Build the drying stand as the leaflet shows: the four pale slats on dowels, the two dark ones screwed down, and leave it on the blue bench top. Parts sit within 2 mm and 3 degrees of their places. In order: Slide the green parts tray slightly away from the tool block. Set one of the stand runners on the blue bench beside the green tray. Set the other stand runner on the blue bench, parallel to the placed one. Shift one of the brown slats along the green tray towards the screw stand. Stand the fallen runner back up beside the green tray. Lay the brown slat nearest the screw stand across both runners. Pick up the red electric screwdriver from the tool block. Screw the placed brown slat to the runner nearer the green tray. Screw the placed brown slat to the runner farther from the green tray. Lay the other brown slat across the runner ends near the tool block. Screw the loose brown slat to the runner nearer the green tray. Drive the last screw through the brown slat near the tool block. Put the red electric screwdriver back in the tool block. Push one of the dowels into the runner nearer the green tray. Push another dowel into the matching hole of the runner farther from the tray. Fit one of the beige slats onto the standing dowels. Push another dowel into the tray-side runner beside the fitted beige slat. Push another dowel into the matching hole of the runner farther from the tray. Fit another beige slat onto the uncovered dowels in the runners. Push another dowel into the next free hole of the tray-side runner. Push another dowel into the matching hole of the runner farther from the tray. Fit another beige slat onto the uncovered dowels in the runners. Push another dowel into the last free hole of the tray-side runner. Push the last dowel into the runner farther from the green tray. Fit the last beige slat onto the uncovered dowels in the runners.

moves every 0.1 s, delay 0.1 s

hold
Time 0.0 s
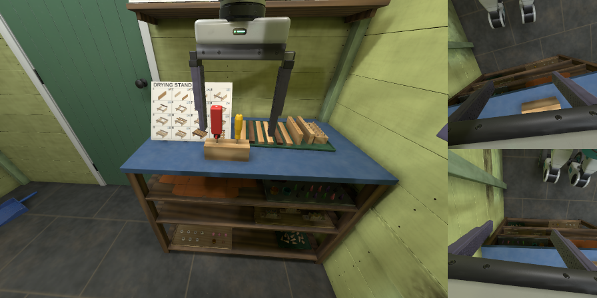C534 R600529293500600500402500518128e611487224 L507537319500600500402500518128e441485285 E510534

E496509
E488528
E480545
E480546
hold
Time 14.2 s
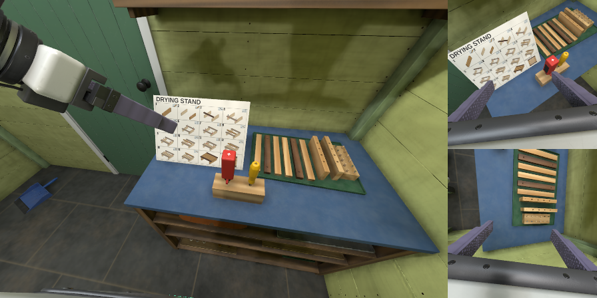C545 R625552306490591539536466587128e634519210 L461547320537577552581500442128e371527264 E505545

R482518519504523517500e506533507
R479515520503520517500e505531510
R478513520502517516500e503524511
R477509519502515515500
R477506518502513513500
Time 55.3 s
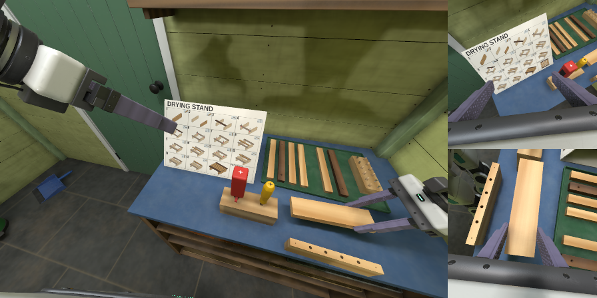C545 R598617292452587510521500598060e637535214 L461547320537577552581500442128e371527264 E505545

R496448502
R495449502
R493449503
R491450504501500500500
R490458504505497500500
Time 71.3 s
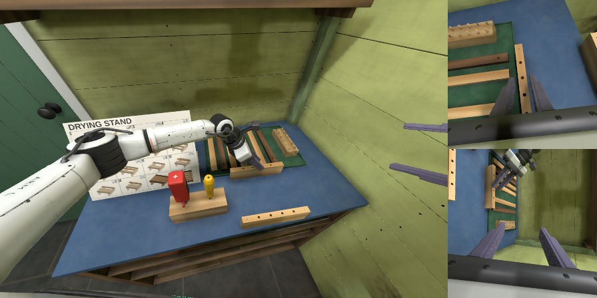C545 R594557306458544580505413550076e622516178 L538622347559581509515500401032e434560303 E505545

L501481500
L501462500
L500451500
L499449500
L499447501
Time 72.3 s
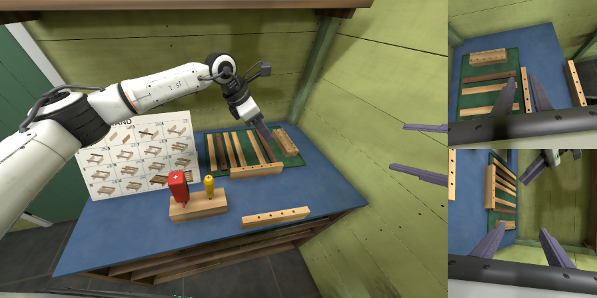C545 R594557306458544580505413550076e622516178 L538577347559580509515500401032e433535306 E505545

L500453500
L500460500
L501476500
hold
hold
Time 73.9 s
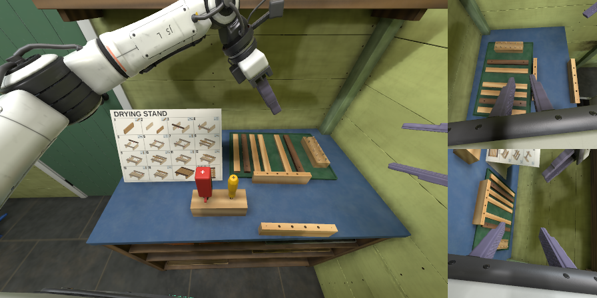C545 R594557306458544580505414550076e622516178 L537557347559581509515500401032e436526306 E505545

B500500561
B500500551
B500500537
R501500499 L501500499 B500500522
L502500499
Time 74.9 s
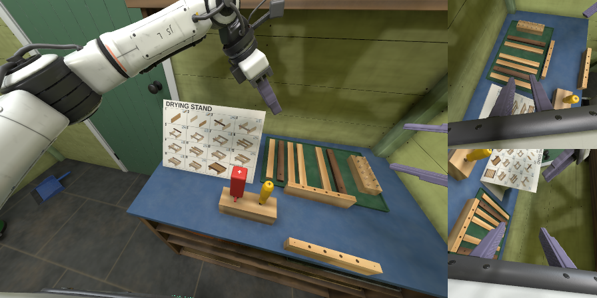C545 R594557306458544580505413550076e622516178 L538557347559581509515500401032e436526306 E505545

Re502509499
Re504517498
Re505521498
Re504520498
Re504522499
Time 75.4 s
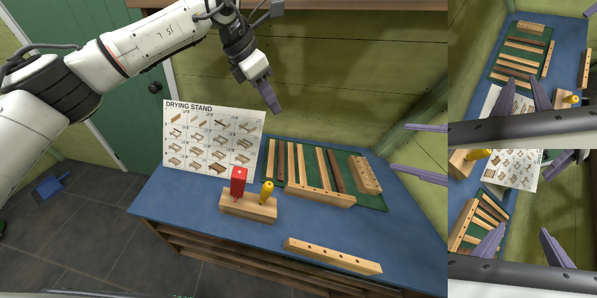C545 R594557306458543580505413550076e624524177 L538557347559581509515500401032e436526306 E505545

Re504523501
Re503519501
hold
hold
hold
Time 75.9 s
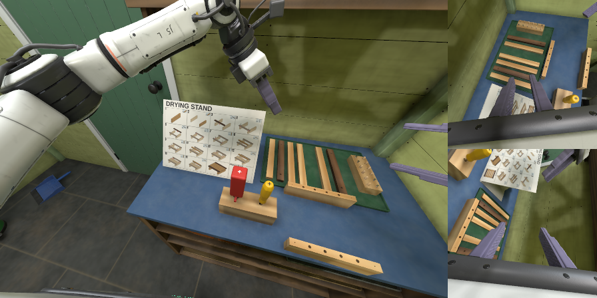C545 R594557306458544580505413550076e625532177 L538557347559581509515500401032e436526306 E505545

R507517507495509501461
R513533514490517502500e504475512
R512535515489518503500e506475519
R512531514491517503500e506477523
R511530513491517503500e508483525
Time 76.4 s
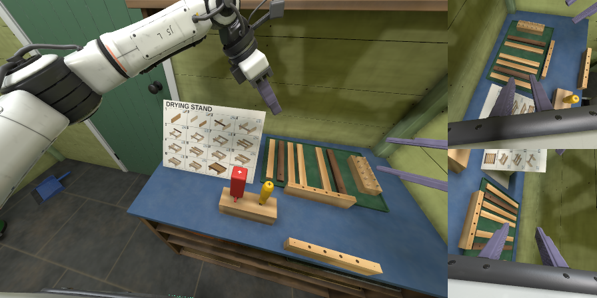C545 R600571312477554581522422559038e628521185 L538557347559581509515500401032e436526306 E505545

R511529513491517503500e510494529
R513529514490518504500e513509530
R515530516490520505500
R517532519490523507500
R517535520490525509500
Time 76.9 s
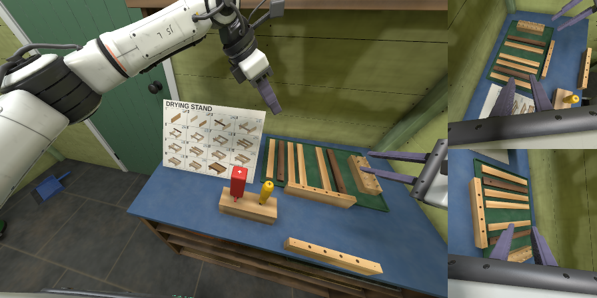C545 R605586319496567574546435561037e633524198 L538557347559581509515500401032e436526306 E505545

R517535520489525509500
R516533520489525510500
R515530520492525512500
R515528521494525512500
R515528522494524513500
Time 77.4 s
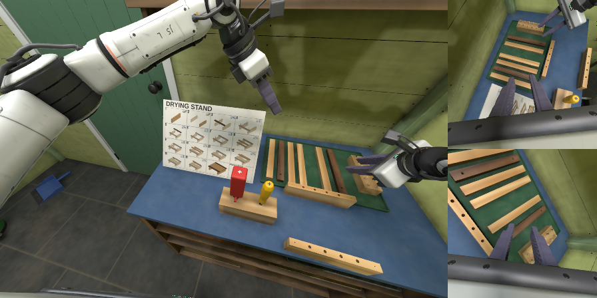C545 R615606332513581557584460536037e636546225 L538557347559581509515500401032e436526306 E505545

R515527525494524513500
R515527527496524513500
R516528529498524514500
R517531531500524514500
R515532528501523513500
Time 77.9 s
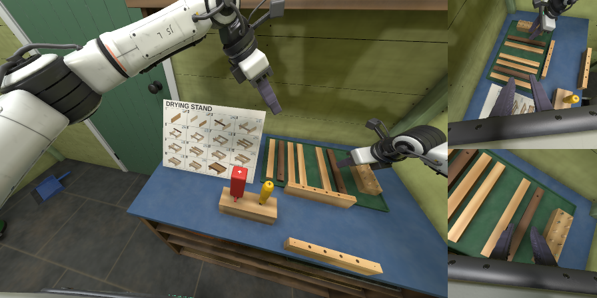C545 R623620345514588545599485500037e631557240 L538557347559581509515500401032e436526306 E505545

R511529519501521511500
R506521510501516508500e492507512
R503510504501508504500
hold
hold
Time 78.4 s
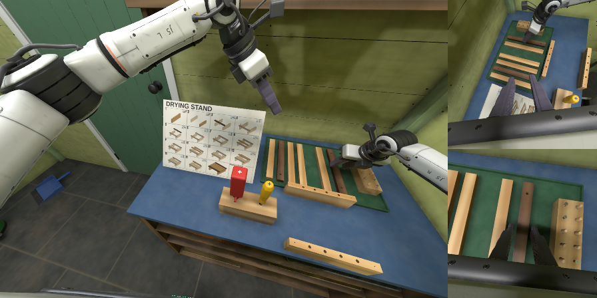C545 R627632352512590542596500472037e625563250 L538557347559581509515500401032e436526306 E505545

hold
hold
R500506500
R500511500
R500513500
R501512499
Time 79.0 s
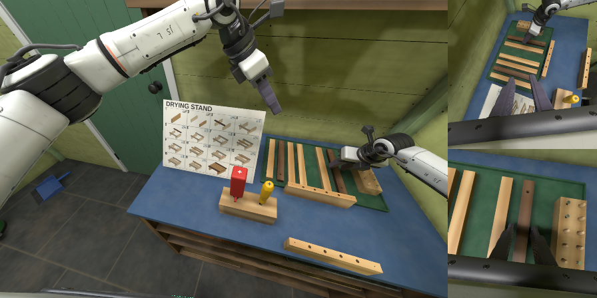C545 R627635352512590542596500472037e625565250 L538557347559581509515500401032e436526306 E505545

R501507499
R500502500
hold
hold
R500500500500500500463
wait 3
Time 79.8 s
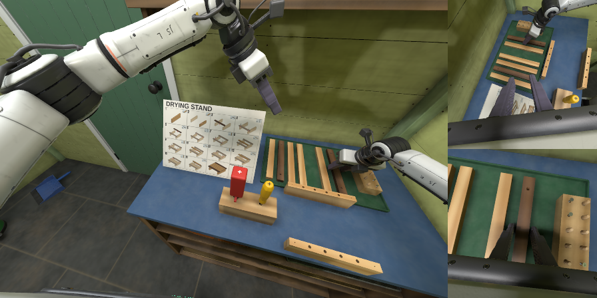C545 R627637352512590542596500472037e625565250 L538557347559581509515500401032e436526306 E505545

hold
hold
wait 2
R500485500
R500469500
R500455500
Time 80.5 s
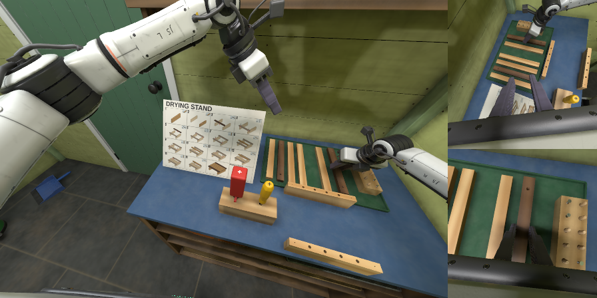C545 R627631352512590542596500472027e626563249 L538557347559581509515500401032e436526306 E505545

R498452495
R493465477
R487483458
R484495449
R484499447
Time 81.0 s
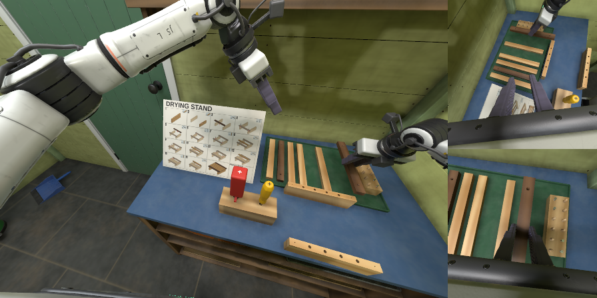C545 R623615340513589543596500472027e631556240 L538557347559581509515500401032e436526306 E505545

R483501447
R483502447
R483502447
R483502447
R483502447
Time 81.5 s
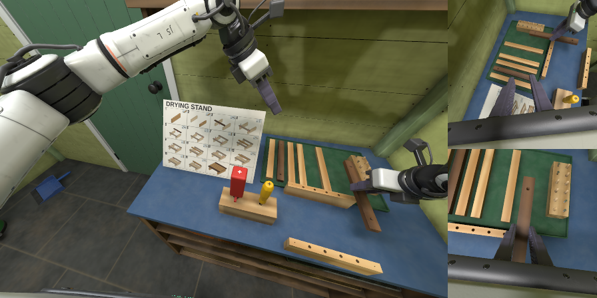C545 R613616308513590543596500472027e637538214 L538557347559581509515500401032e436526306 E505545

R484503448
R486511457
R489517469
R494513484
hold
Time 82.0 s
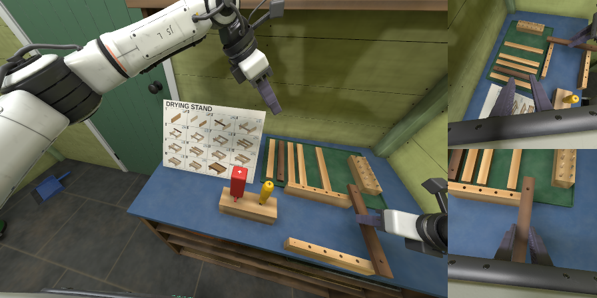C545 R607620289512590542596500472027e635526204 L538557347559581509515500401032e436526306 E505545

hold
hold
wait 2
R501500500
R502500500
hold
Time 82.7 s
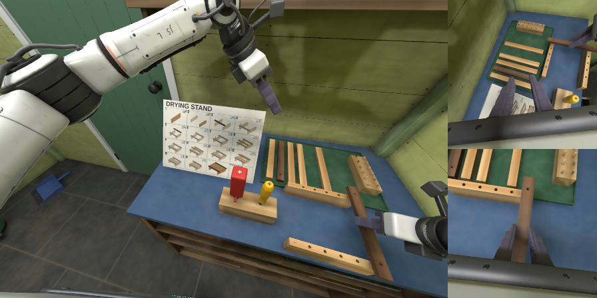C545 R607621288512590542596500472027e635525204 L538557347559581509515500401032e436526306 E505545

hold
hold
R499502499
R498505498
R499506499
R500505500
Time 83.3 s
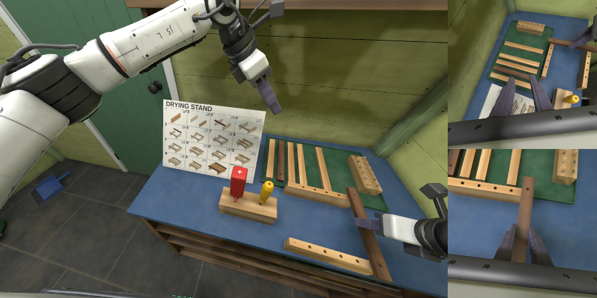C545 R607622288512590542596500472027e635526204 L538557347559581509515500401032e436526306 E505545

R500503500
R499502500
hold
hold
R500501500500500500510
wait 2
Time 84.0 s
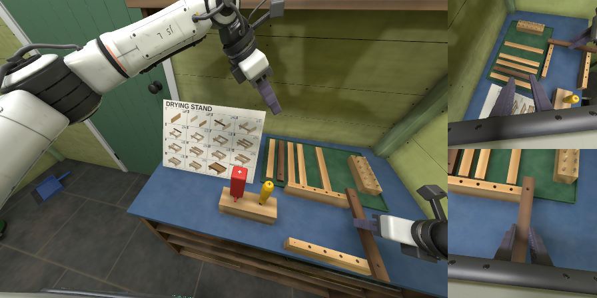C545 R607623288512590542596500472027e635527205 L538557347559581509515500401032e436526306 E505545

hold
hold
R500500500
R500496500
R500491500e499498494
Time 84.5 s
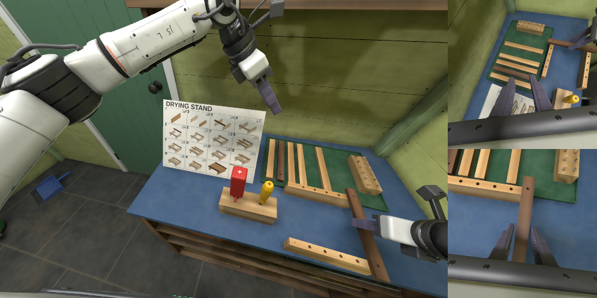C545 R607624288512590542596500472037e635527205 L538557347559581509515500401032e436526306 E505545

R500489500
R500491500
R500495500
R500498500
hold
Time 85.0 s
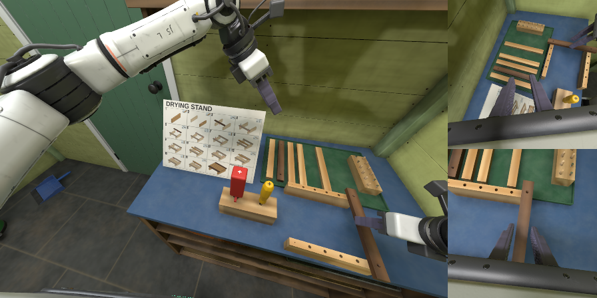C545 R607619288512590542596500472037e634525203 L538557347559581509515500401032e436526306 E505545

hold
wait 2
R499481500498494500529
R499461500497488500500
R498449499496483499500
R496444498494479499500
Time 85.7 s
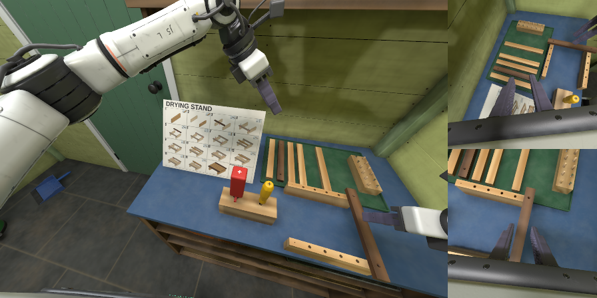C545 R606608288508591540599499484037e633520199 L538557347559581509515500401032e436526306 E505545

R494445498493475499500e495495488
R492449498493474500500
R491458497493474500500
R490467496493473500500
R489477496493473499500
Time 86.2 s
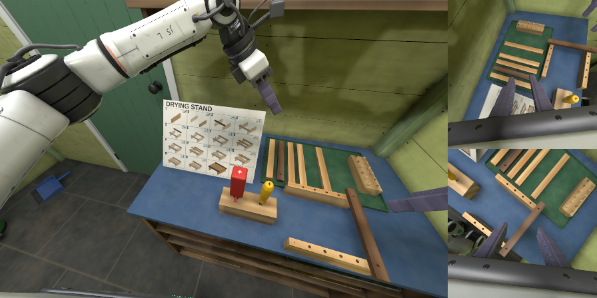C545 R603581287493595529595498530066e631518195 L538557347559581509515500401032e436526306 E505545

R486486496494474497500
R475495494494474496500
R463500491495474495500
R456501490496475495500e503557568
R454501491496475495500e494544572
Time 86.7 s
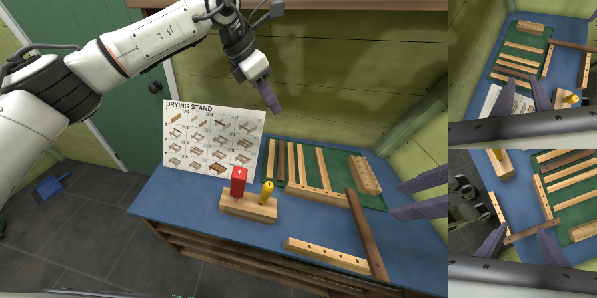C545 R586576282488599512565498576066e637541221 L538557347558581509515500401032e436526306 E505545

R453500492496474494500e486522572
R452500493495474494500e481506569
R453500496496474494500e477492563
R453500499497474495500e473483557
R453500502499474495500e468478553
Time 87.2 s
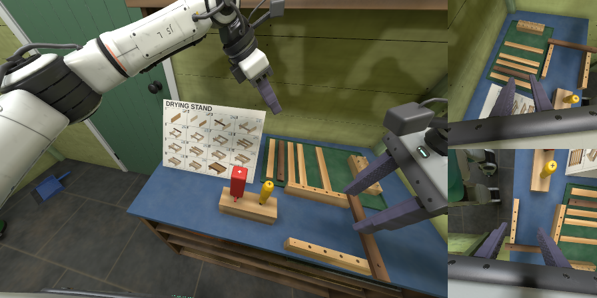C545 R560575280497600502521499598066e626542258 L538557347559581509515500401032e436526306 E505545

R453500505500474495500e464472548 Le500500500
R453500508501474494500e459465543
R452500510501474494500e457462537
R452500513501474495500e453462530
R452500516501474495500e452462523
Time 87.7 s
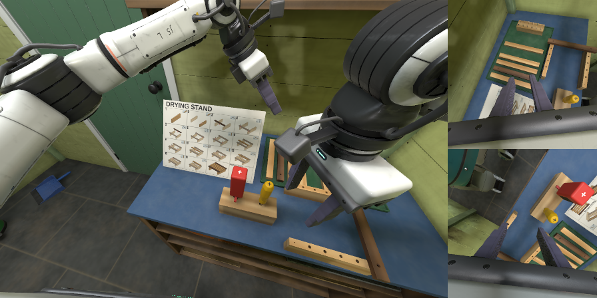C545 R537576284508600503476499597066e607528278 L538557347559581509515500401032e436526306 E505545

R453499517502474496500e452464516
R454500518503474496500e452477514
R461502516504474497500e460492512
R470506513505474497500
R479515509506474498500
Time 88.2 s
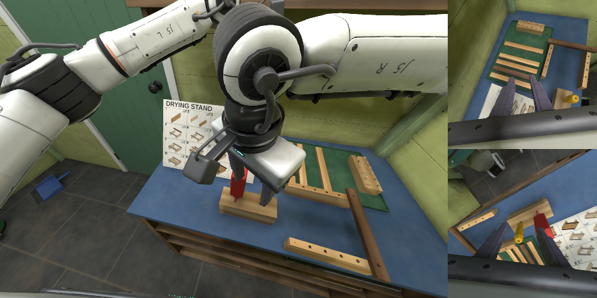C545 R515576293515598514433500574066e581513288 L538557347559581509515500401032e436526306 E505545

R486527507506474498500
R491540506505474497500
R493548504505475497500
R495547502505479498500
R497539501503485499500
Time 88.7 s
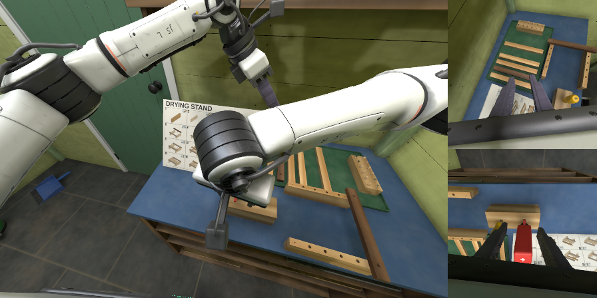C545 R508598296510595531405500531066e574523293 L538557347559581509515500401032e436526306 E505545

R499522500502492499500
hold
hold
hold
R503503512
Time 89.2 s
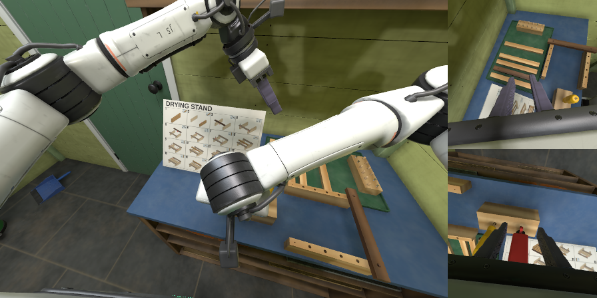C545 R508604296508594533403500524066e573526293 L538557347559581509515500401032e436526306 E505545

R505507523499501500500
R506508527
R506508527
R507507526
R506506523501500501500
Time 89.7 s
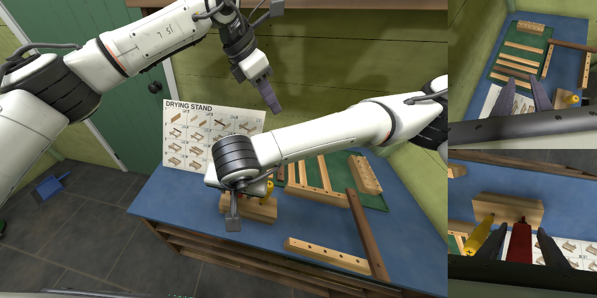C545 R511607308509594532403500525066e577528293 L538557347559581509515500401032e436526306 E505545

R504504513
hold
R500500500
hold
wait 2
R499500500
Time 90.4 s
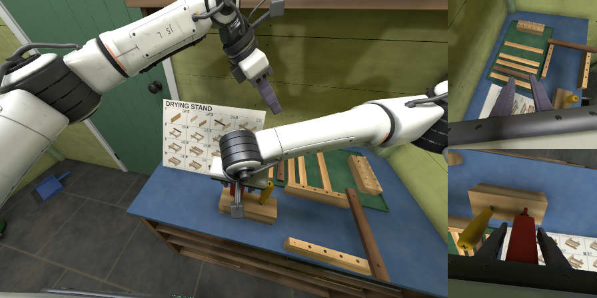C545 R512609313508594533403500525066e580529292 L538557347559581509515500401032e436526306 E505545

R498500500
hold
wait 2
R500499500500500500460
R500499500500500500460
R500500500500500500460
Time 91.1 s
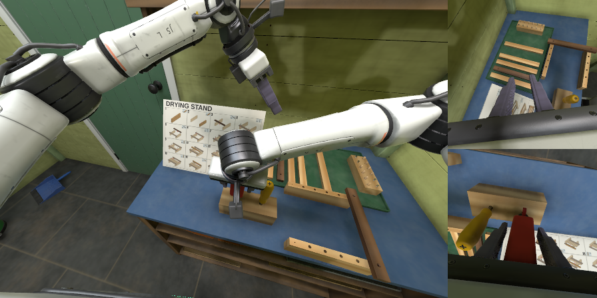C545 R511609313508594533403500525066e580529292 L538557347559581509515500401032e436526306 E505545

R500500500500500500460
R500501500500500500460
R500500500500500500490
R500500500500500500490
R500500500500500500490
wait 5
L500488500
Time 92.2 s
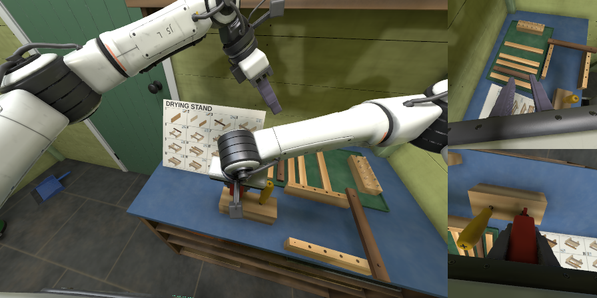C545 R512609313508594533403500525042e579529292 L538557347559581509515500401032e436526306 E505545

L500478500
L500483499
hold
hold
L500500501
hold
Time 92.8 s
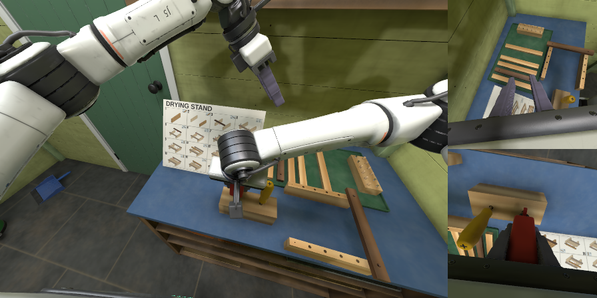C545 R512609313508594533403500525042e579529292 L538551347559581509515500401032e437523305 E505545

R500498500
R500485500
R500471500
R500464499
R500462499
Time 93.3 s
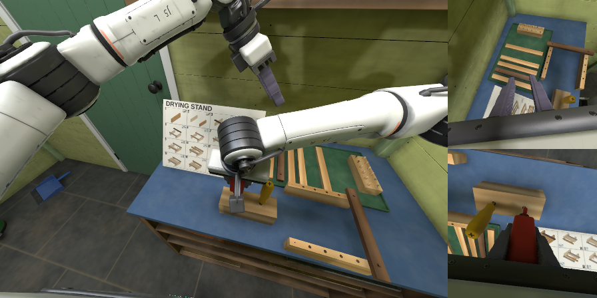C545 R512599313508594533403500525042e580524291 L538551347559581509515500401032e438523305 E505545

R500463500
R501464501
R510463504500502500500
R522465507500504500500
R536478512500504500500e531490485
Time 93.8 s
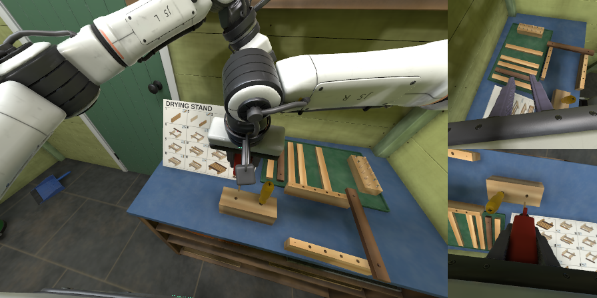C545 R516579314509594533404500527042e585515287 L538551347559580509515500401032e438523305 E505545

R547492515500503500500
R551499516500503500500
R552502517500503499500
R551503517500503499500
R551503517500504500500
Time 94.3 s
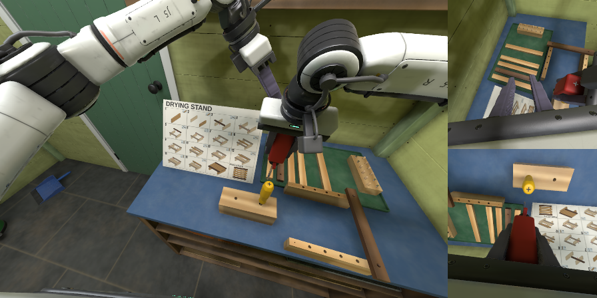C545 R544578323511594532405500533042e607518276 L538551347559581509515500401032e437523305 E505545

R551502517500504500500
R551502516500503499500
R551502516500503499500e522505477
R551502517500503499500
R551501517501503500500
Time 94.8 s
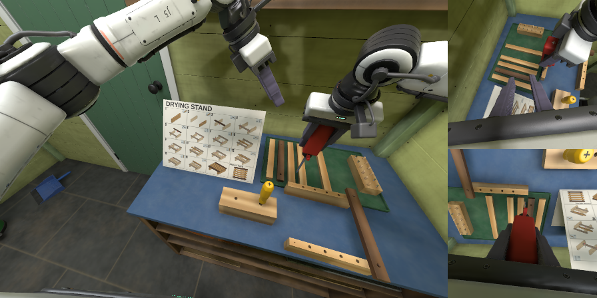C545 R572580332513594531408500538042e620523263 L538551347559581509515500401032e437523305 E505545

R551502516501504500500
R551502517500504500500
R550501517500503499500
R550501516501503499500
R551502516501503499500
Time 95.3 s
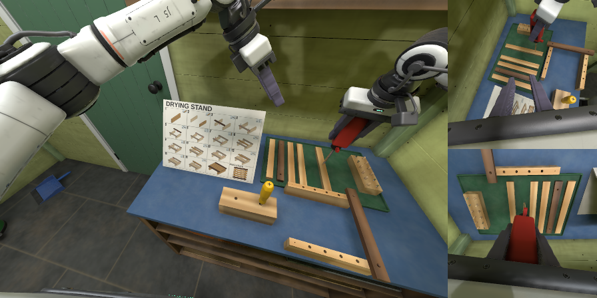C545 R600581341514594530410500544042e626527255 L538551347559581509515500401032e437523305 E505545

R551502517500503500500
R551501517500503500500e500500500
R550501517501503499500e498499504
R550501517501504499500e496500506
R550502517500504499500
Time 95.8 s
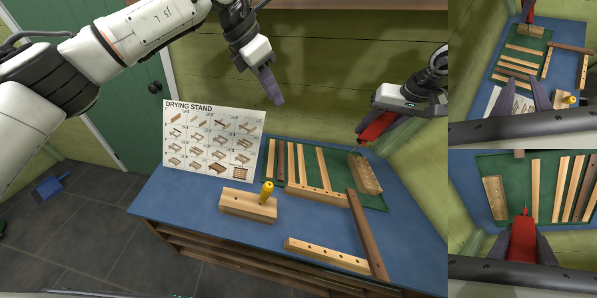C545 R626583349516594529413500549042e626528256 L538551347559581509515500401032e437523305 E505545

R549504517500503499500
R547511516501503499500
R541519515501504499500
R526526510
R510527505501502499500
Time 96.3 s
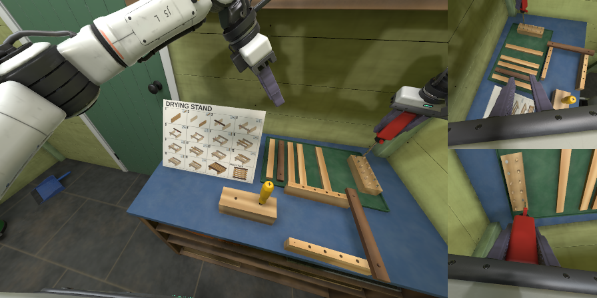C545 R652592357518594528416500554042e619532266 L538551347559581509515500401032e437523305 E505545

R502517502
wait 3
R499499500
hold
hold
R498500498
